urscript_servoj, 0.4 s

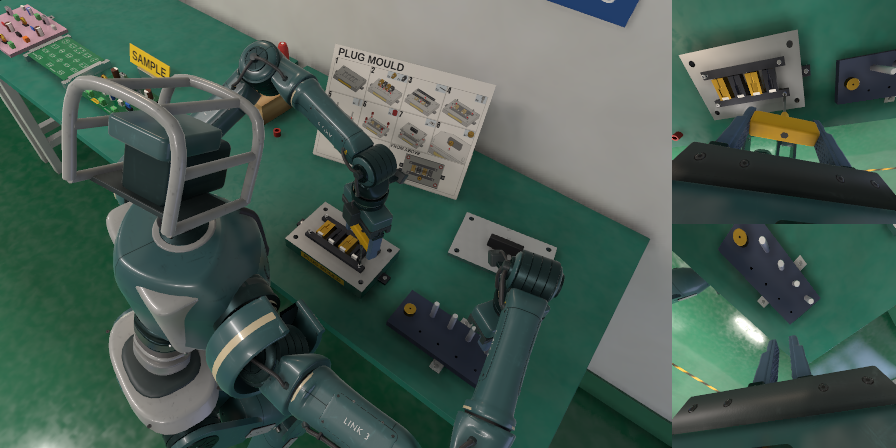R joints 130 76 -108 104 -75 109 -46, 381 -401 182, -1 0 -100, 97 -24 -1, 16. L joints 124 0 -101 92 -53 80 77, 341 -84 154, -5 1 -100, -12 -99 0, 75. Torso joints 260. Base. Camera -48 -517 944, 37 49 -79, 82 -57 2
servoj([2.2717, 1.3182, -1.8791, 1.8231, -1.3075, 1.8961, -0.8058]) # right
rq_move(218) # right
servoj([2.1579, 0.0004, -1.7654, 1.5996, -0.9247, 1.4045, 1.3514]) # left
rq_move(80) # left
set_torso([0.260])
set_base([0.000, 0.000, 0.0000])

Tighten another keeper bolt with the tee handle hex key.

servoj([2.0557, 0.0019, -1.6600, 1.5872, -1.0486, 1.5225, 0.5457]) # left
rq_move(102) # left
set_base([0.000, 0.000, -0.0001])
